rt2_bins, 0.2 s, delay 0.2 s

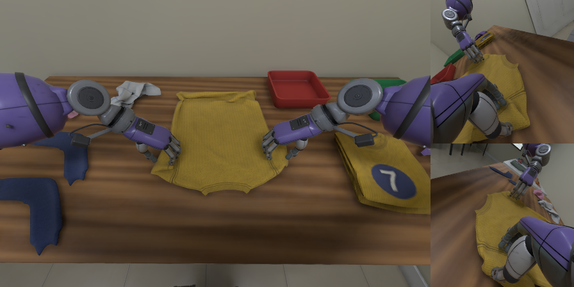R 460 -187 31, 0 0 -100, 8 100 0, 38, tips 15 20 124, 21 73 126, 4 73 126, -13 74 122. L 448 152 30, 0 0 -100, 3 100 0, 34, tips 15 -22 124, 21 -71 125, 4 -71 125, -13 -72 121. Base. Head 0 52. Camera 186 0 435, 62 0 -78, 0 -100 0

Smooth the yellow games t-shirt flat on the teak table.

0 127 129 123 128 128 128 154 128 128 128 128 128 128 128 128 128 128 128 128 127 128 126 128 128 128 192 129 121 126 128 132 127 128 130 127 128 133 128 128 128 128 128 128
